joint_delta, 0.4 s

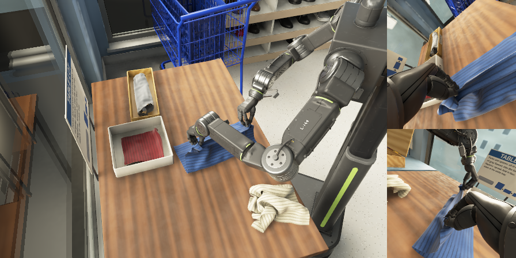R joints 35 19 -76 104 38 -41 28, 350 143 921, -19 37 -91, 58 79 20, 0, tips 12 31 105, 16 41 105, 3 40 106, -10 38 102, -23 40 92. L joints 24 59 -38 98 -115 52 172, 493 309 922, -8 5 -100, -84 53 9, 0, tips 11 -33 105, 20 -39 104, 2 -42 106, -11 -38 102, -23 -40 92. Torso joints 842. Base. Camera 133 1060 1906, 31 -60 -74, -90 -43 -3

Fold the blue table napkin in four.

R528530486441611565430501t503523490i500488495m502492496r500501500l500500500 L538427476438452523504500t504476490i497510495m502507496r500500500l500500500 B500500500
